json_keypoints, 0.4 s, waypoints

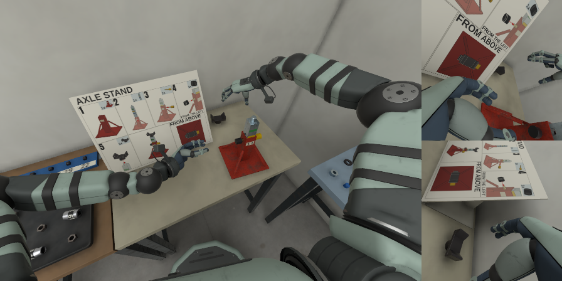R 644 -206 155, 28 3 -96, 34 93 13, 81, tips 12 -11 103, 20 89 104, 5 89 106, -8 34 55. L 453 -44 124, 12 -99 4, -86 -8 51, 50, tips 12 -8 105, 20 -70 105, 5 -71 105, -9 -34 55. Base. Camera 130 -14 554, 62 -11 -77, -17 -99 0
{"right": {"points": [610.4, -210.6, 269.9, 626.8, -253.4, 148.2, 660.6, -159.6, 161.3], "thumb": [12.5, -10.7, 103.2], "index": [20.1, 89.1, 104.3], "middle": [5.1, 89.4, 105.5], "ring": [-8.4, 33.6, 55.2]}, "left": {"points": [438.5, 74.8, 118.8, 423.4, -47.1, 141.6, 483.3, -41.2, 106.4], "thumb": [12.2, -8.3, 104.6], "index": [19.7, -70.4, 105.3], "middle": [5.1, -70.9, 105.3], "ring": [-8.8, -33.6, 55.1]}, "base": [0.0, 0.0, 0.000]}

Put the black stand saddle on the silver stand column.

{"right": {"points": [619.8, -148.3, 203.0, 678.0, -196.4, 97.0, 674.4, -95.9, 97.2], "thumb": [12.6, -10.5, 103.3], "index": [20.0, 89.3, 104.6], "middle": [5.1, 89.6, 105.5], "ring": [-8.4, 33.5, 55.3]}, "left": {"points": [438.4, 75.2, 119.0, 423.2, -46.8, 141.7, 483.1, -40.9, 106.5], "thumb": [12.3, -8.2, 104.6], "index": [19.8, -70.6, 105.3], "middle": [4.9, -71.4, 105.3], "ring": [-8.7, -33.0, 54.4]}, "base": [0.1, -0.1, 0.000]}
